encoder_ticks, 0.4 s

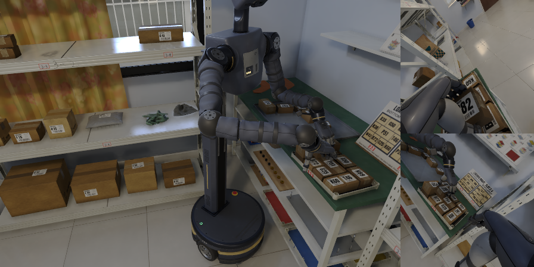R joints 56 49 -60 85 104 -61 -56, 559 -195 296, 3 13 -99, 23 96 14, 96, tips 15 -12 123, 21 106 124, 4 106 125, -13 107 122, -28 104 102. L joints 5 21 -24 109 23 -67 -2, 468 125 156, 0 0 -100, -85 53 0, 68, tips 15 -3 125, 21 -86 125, 4 -87 125, -12 -86 122, -27 -89 109. Torso joints 923. Base. Camera 806 -1077 940, -60 61 -52, 73 68 -4
2681,2604,1362,3009,3233,1349,1407,96,15,-12,123,21,106,124,4,106,125,-13,107,122,-28,104,102,2109,2288,1771,3284,2315,1288,2022,68,15,-3,125,21,-86,125,4,-87,125,-12,-86,122,-27,-89,109,923,0,0,2048

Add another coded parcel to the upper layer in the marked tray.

2680,2605,1362,3009,3233,1349,1406,96,15,-12,123,21,106,124,4,106,125,-13,107,122,-28,104,102,2097,2288,1759,3216,2324,1365,1987,54,15,-19,124,21,-79,125,5,-83,124,-12,-84,122,-27,-90,109,923,0,0,2048
